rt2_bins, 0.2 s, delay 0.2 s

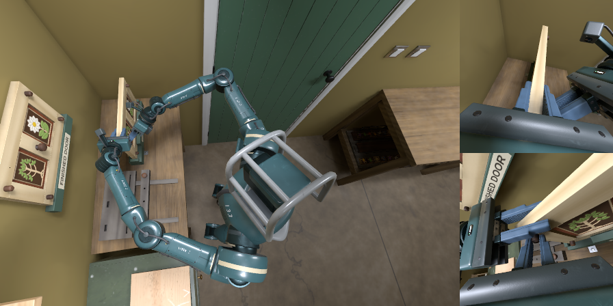R 597 -164 241, 51 67 -54, 26 -72 -64, 15. L 637 -189 259, 28 -80 -52, -95 -33 -1, 22. Base. Camera 200 132 1132, -6 -36 -93, -97 -19 13

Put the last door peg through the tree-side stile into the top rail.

0 125 127 128 128 129 130 187 128 128 128 128 128 128 232 128 128 128
